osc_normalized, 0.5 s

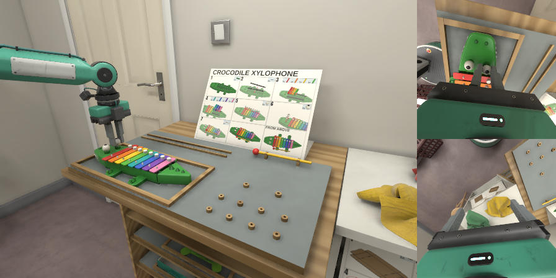R 576 -155 281, 0 0 -100, 10 100 0, 110. L 413 611 75, 2 0 -100, 96 29 2, 20. Base. Camera 197 -109 336, 60 72 -36, 76 -65 -4

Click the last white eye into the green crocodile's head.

[0.003, 0.002, -0.001, 0.000, 0.000, 0.000, -1.00, -0.002, 0.001, -0.031, 0.000, 0.000, 0.000, 0.99, 0.000, 0.000, 0.000]
